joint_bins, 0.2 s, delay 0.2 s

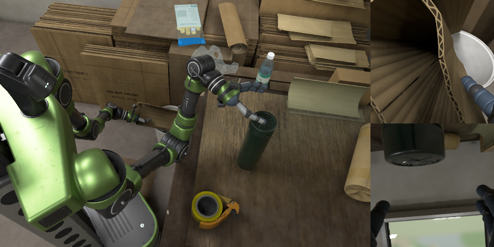R joints -19 52 108 -100 -107 -80, 629 -270 1085, 68 -68 -28, 71 71 0, 123, tips 0 -71 145, 12 70 147, -12 70 147. L joints 47 8 52 69 -78 -2, 519 428 347, 82 3 -57, 7 -100 5, 67, tips 0 50 145, 12 -36 146, -12 -33 147. Torso joints 298. Camera 79 -580 1781, 35 46 -82, 81 -59 2

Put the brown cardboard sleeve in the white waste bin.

128 128 128 128 128 128 250 128 128 128 128 128 128 128 128 128 127 127 132 128 128 131 105 128 128 128 128 128 128 128 128 128 128
